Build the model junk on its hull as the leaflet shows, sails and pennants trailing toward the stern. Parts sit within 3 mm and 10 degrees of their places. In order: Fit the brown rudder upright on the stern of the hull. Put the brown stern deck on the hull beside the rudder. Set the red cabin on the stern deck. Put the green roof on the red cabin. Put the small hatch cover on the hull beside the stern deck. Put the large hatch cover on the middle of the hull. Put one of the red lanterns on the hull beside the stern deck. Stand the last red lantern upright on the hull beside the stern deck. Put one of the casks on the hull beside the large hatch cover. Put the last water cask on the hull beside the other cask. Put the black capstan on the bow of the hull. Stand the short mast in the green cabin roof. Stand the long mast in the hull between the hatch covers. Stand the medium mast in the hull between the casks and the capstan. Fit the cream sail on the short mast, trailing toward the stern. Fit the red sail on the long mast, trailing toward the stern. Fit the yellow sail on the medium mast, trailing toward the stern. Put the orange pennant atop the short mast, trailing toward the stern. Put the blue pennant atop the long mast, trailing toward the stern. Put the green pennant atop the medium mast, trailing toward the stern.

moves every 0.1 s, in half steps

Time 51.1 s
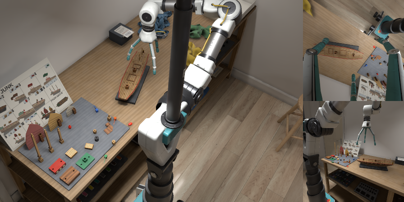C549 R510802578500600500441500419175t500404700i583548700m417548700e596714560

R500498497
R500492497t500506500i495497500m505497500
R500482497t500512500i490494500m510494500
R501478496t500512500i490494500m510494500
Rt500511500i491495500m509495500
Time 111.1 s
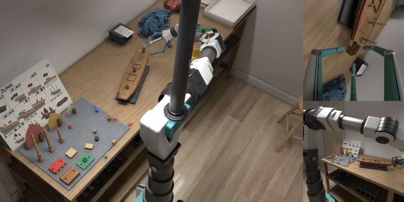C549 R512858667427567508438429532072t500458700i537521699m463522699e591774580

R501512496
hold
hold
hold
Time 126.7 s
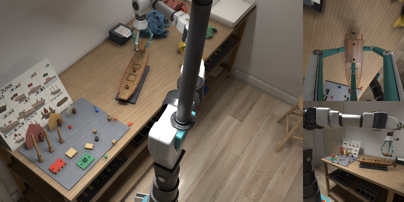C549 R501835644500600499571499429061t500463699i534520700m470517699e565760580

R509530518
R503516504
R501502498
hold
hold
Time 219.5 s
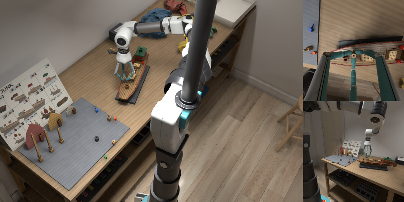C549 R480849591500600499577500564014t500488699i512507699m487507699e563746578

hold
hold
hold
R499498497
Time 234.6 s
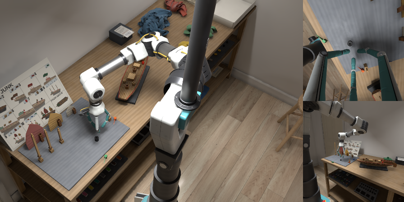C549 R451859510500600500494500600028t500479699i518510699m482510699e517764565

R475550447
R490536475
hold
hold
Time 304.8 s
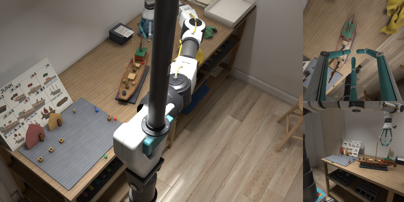C549 R512805627499600500591501458023t500482699i515509699m485509700e557731548

R497442491
R482410477t500499500
R466400462500496500500
R454418449500478500500
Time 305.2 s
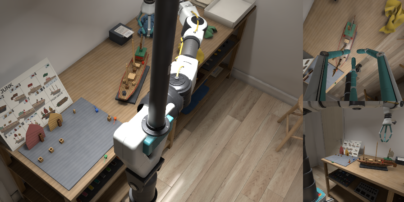C549 R510796625499600500591501458025t500481699i516510700m484510700e558728548

R442450439501458498500
R422482422501442498500
R401502404500432500500
R385512389500428500500
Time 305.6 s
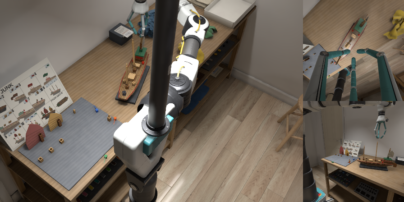C549 R497788613500600501599500486025t500481699i516510700m484510700e559727548

R379516382500426500500
R377518380500426500500
R379518380498426499500
R377520380498428499500e444506511
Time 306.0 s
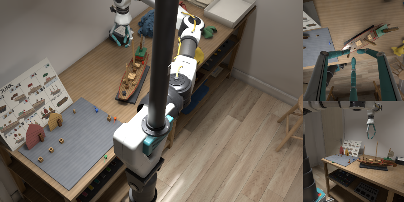C549 R476792594500600501596500529025t500481699i516510700m484510700e554729549

R377520382498428499500e438508509
R377522380499428502500
R379524380499426502500
R379528380500426500500
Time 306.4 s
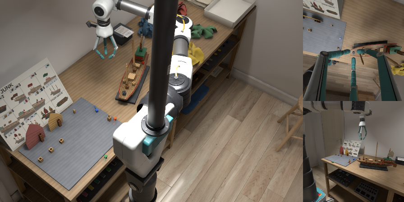C549 R455796574500600501575499566025t500481699i516510700m484510700e542731551

R380530383500428500500
R380530383500428500500
R382532386500428500500
R382532386500426500500
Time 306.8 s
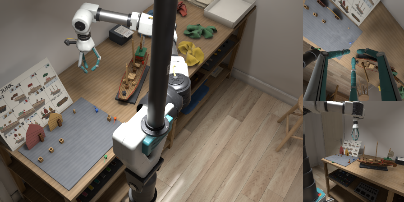C549 R437800557500600501545499589025t500481699i516510700m484510700e524734550

R382534386500426500500e387518478
R380536383500426500500e383514470
R382540384500428500500
R382540384500428500500
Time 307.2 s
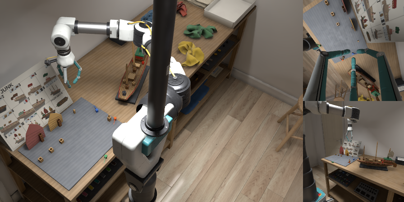C549 R414808536500600501498499600025t500481699i516510700m484510700e503736545

R382542386500428500500
R382542386502426501500
R382542386501428503500
R387542387501430503500
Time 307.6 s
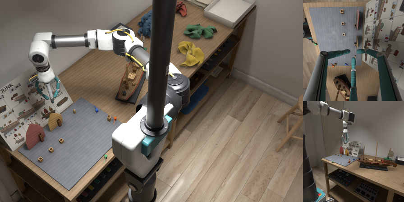C549 R397814519500600501461499592025t500481699i516510700m484510700e481740534

R394540394499432502500
R401536402502434501500
R412534414502440501500
R436540437501458503500
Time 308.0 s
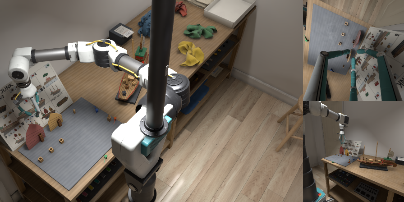C549 R377822500500600501425500567025t500481699i516510700m484510700e463742519

R461544460
R483534480499492502500
hold
hold
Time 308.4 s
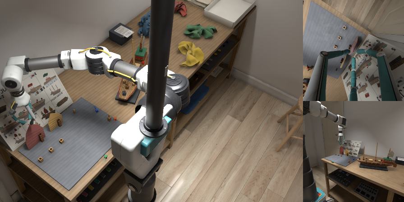C549 R371829496500600501419499559025t500481699i516510700m484510700e459745512

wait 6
R501498498
hold
hold
hold
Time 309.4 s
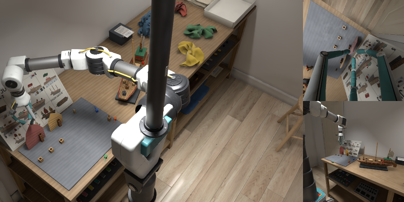C549 R371829496499600501419499559025t500481699i516510700m484510700e459745512

R501518498
R500540500
R502558501
R500562500
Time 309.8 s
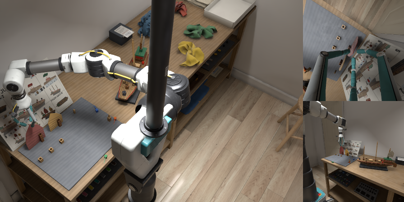C549 R371836496500600501419499559025t500481699i516510700m484510700e459748511

R501562498
R501560498
R501560498
R501558498
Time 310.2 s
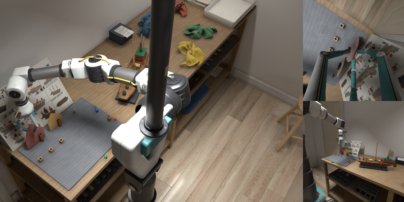C549 R371846496500600501419499559025t500481699i516510700m484510700e458753508

R501556496
R501548496
R503532499
hold
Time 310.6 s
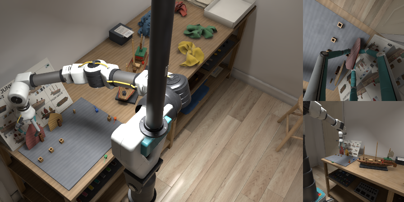C549 R371854496500600501419499559025t500481699i516510700m484510700e458757505

hold
R501498496t500502500i498498500m503498500
R501498496t500505500i496497500m505497500
Ri496497500
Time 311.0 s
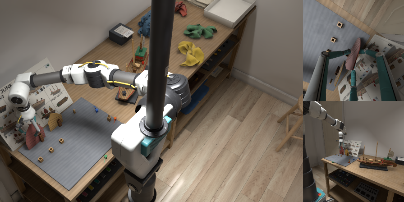C549 R371854496499600501419499559018t500485699i514508700m487508700e458757505

Rt500505500i496498500m505497500
Rt500505500i496498500m505497500
Rt500505500i496498500m505497500
Rt500505500i496498500m505497500
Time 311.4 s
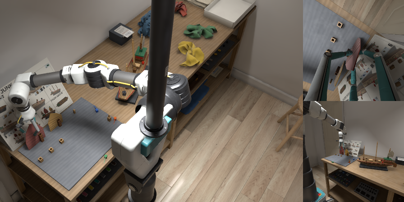C549 R371854496499600501419499559006t500490699i509505700m493504700e458758505

Rt500505500i496498500m505497500
Rt500499500i496497500m501499499
Rt500499500i495497500
Rt500504499i498498499m504497498
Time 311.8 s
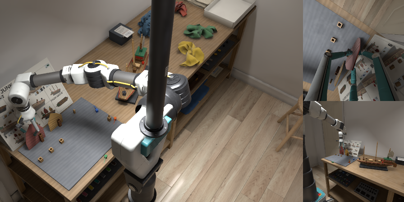C549 R371854496499600501419499559002t500490700i505503700m494504700e458757505

Rt500509497i493496496m510494496
Rm510494497
Rm508494497
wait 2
R501472496t500510496i489493495m512491494
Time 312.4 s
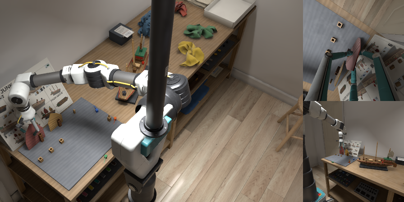C549 R371854496499600501419499559000t500492699i505504699m496504700e458758505

R501442496t500512496i487492494m514490493
R502410501
R509396505
R522394518500508500500
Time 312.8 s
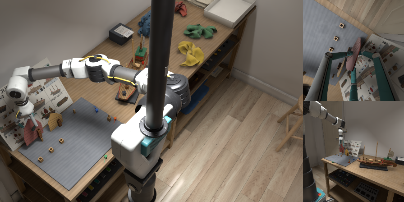C549 R371843497499600501419499559000t500493699i505504699m497503699e459752510

R537402533501520498500
R562414556498540499500
R582422577498556499500
R600426594498566499500
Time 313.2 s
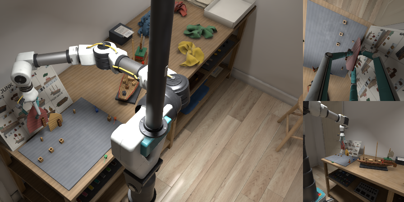C549 R380828505499600501432499573000t500493699i505504699m497503699e468745523

R607426603498570499500
R611426604499572497500
R611426606499572497500i487492494m514489493
R609426605501572498500
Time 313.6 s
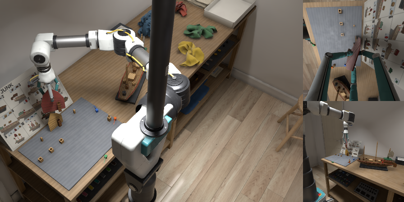C549 R398815523499600501468499595000t500493699i505503699m497503699e487739538

R611428606501572498500
R611430604500572500500
R613430604498572499500
R612434606498572499500
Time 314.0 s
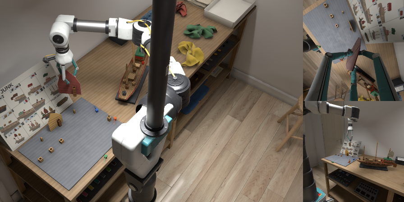C549 R417804542499600501510499600000t500493699i505503699m497503699e507734547

R612434608501572498500
R614436609501572498500
R614438607501572498500
R614440607500572500500
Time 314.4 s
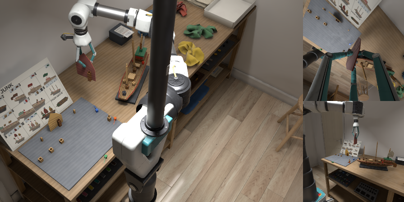C549 R436793561499600500550500587000t500493699i505503699m497503699e525730551

R614440609500570500500
R616442609501570498500m513488493
R615444611501570498500
R616448609501572498500
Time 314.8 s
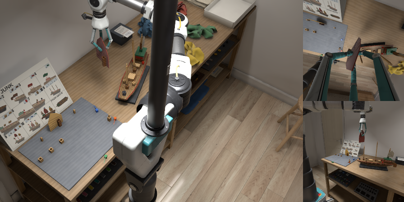C549 R456784580500600500581500559000t500493699i505503699m496503699e539726551

R618448610500572500500
R618450610500572500500
R618450610501570498500
R611452606501568498500
